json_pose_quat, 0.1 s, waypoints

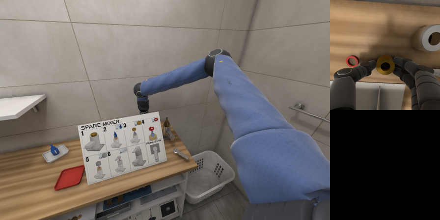R 823 -266 26, 1 1 -100, -17 -99 -1, 42, tips 0 -34 177, 15 31 178, -15 31 178. Base. Camera 137 -50 615, 77 -43 -48, -49 -87 0
{"arm": {"position": [0.823, -0.266, 0.026], "rotation": [0.004, -0.996, 0.084, -0.002], "gripper": 0.042, "thumb": [0.000, -0.034, 0.177], "index": [0.015, 0.031, 0.178], "middle": [-0.015, 0.031, 0.178]}, "base": [0.000, 0.000, 0.000]}

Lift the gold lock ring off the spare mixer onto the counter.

{"arm": {"position": [0.824, -0.265, 0.032], "rotation": [0.002, -0.997, 0.077, -0.006], "gripper": 0.046, "thumb": [0.000, -0.036, 0.177], "index": [0.015, 0.034, 0.178], "middle": [-0.015, 0.034, 0.178]}, "base": [0.000, -0.001, 0.000]}
